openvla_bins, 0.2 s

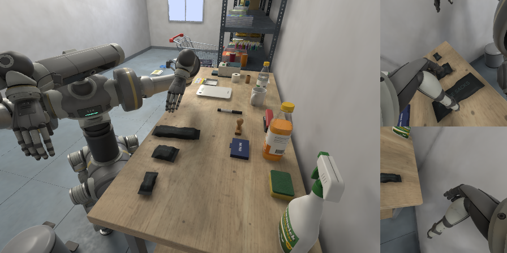R -371 42 494, 0 82 57, 50 50 -71, 81, tips 13 -10 103, 18 89 104, 3 90 105, -11 90 102, -24 88 86. L -80 -99 810, -17 78 60, 26 -55 79, 81, tips 12 10 103, 17 -85 106, 3 -88 106, -10 -89 102, -24 -87 86. Camera 535, 1 -82 -57

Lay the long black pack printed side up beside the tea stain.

done
